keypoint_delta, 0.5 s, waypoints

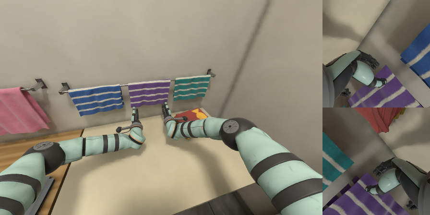R 24 393 557, -22 -58 78, -16 81 56, 39, tips 13 14 105, 18 65 105, 4 65 106. L -157 391 506, -11 -59 80, 8 -81 -58, 39, tips 12 -14 104, 18 -65 105, 3 -66 105. Base. Head 0 23. Camera 1287, 0 60 80, 100 0 0

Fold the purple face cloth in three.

R497497518497496496496503501t500500500i500500500m500500500 L495495518501497498500504503t500500500i500500500m500500500 B500500500 E499500
